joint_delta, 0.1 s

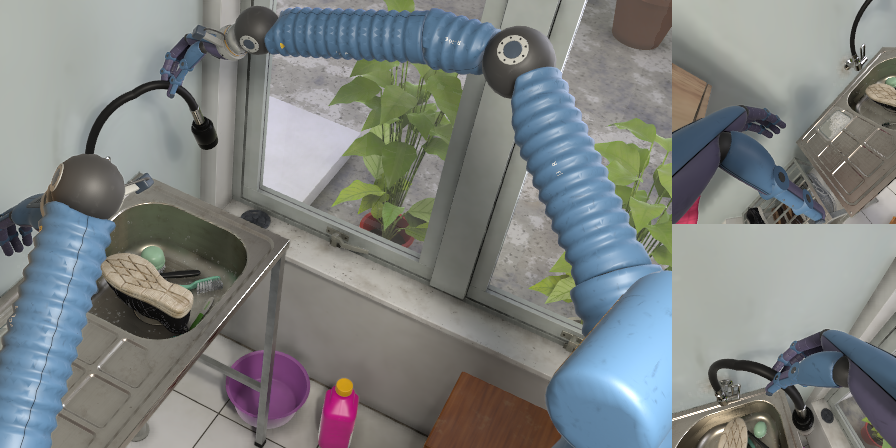R joints -58 145 36 65 -60 25 -117, 1028 -399 1186, 29 50 -82, 85 -53 -2, 13, tips 14 31 145, 23 59 142, 6 59 142, -11 60 138. L joints 86 32 -59 98 57 -99 54, 787 112 1264, 0 0 -100, -100 0 0, 116, tips 15 27 139, 23 -111 142, 6 -111 142, -11 -111 137. Torso joints 428. Camera 48 683 2235, 34 -64 -69, -82 -56 11

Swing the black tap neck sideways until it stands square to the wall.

R547514454581348515762487t504541491i496476489m499486494r500490497 L500500500501500500500500
